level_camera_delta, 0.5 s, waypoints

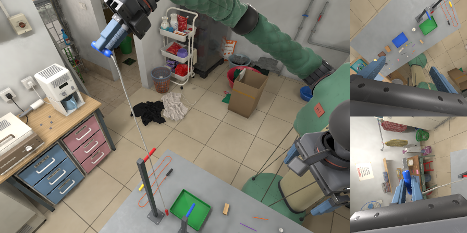R -168 238 430, -65 53 -55, 24 82 51, 14. L 282 449 195, 0 100 0, -12 0 99, 110. Camera 1238, -1 74 67, 100 2 0

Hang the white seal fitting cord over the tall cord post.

R388646580481512481486 L500500500500500500500
